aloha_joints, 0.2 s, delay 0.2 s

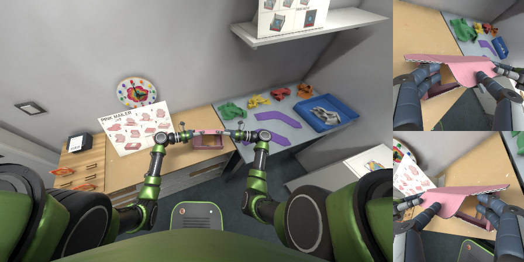R joints 19 6 90 88 -100 57, 566 -160 978, 51 67 -54, 36 -74 -57, 66, tips 0 -42 145, 12 43 147, -12 40 147. L joints -4 -1 98 85 -73 59, 560 1 979, 56 -62 -54, -30 -77 57, 66, tips 0 42 145, 12 -42 146, -12 -40 147. Torso joints 693. Base. Camera 104 0 1686, 55 1 -83, 1 -100 0
[-0.069, -0.020, 1.705, 1.483, -1.272, 1.034, 0.52, 0.000, 0.042, 0.145, 0.012, -0.042, 0.146, -0.012, -0.040, 0.147, 0.340, 0.098, 1.565, 1.540, -1.750, 0.988, 0.52, 0.000, -0.042, 0.145, 0.012, 0.043, 0.147, -0.012, 0.040, 0.147, 0.693, 0.000, 0.000, 0.000]

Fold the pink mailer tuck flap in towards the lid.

[-0.158, -0.041, 1.802, 1.186, -1.221, 1.030, 0.51, 0.000, 0.042, 0.146, 0.012, -0.037, 0.146, -0.012, -0.041, 0.147, 0.277, 0.035, 1.716, 1.300, -1.692, 0.864, 0.51, 0.000, -0.042, 0.146, 0.012, 0.038, 0.147, -0.012, 0.040, 0.147, 0.693, 0.000, 0.000, 0.000]
